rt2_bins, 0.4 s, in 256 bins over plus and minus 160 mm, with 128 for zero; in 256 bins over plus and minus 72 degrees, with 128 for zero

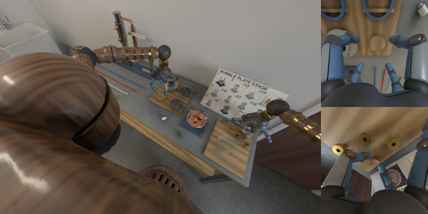R 697 -211 855, 0 0 -100, 99 11 0, 38, tips 0 -29 179, 146 0 158, 0 29 179, -146 0 158. L 618 424 948, 0 0 -100, -65 -76 0, 117, tips 0 68 179, 68 0 179, 0 -68 179, -68 0 179. Camera 94 45 1610, 45 35 -82, 61 -79 0

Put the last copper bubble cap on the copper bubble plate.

0 128 128 128 128 128 128 245 128 134 126 126 128 129 128 121 125 130 128 129 128 128 128 128 128 128 102 128 128 128 128 128 128 128 128 128 128 128 128
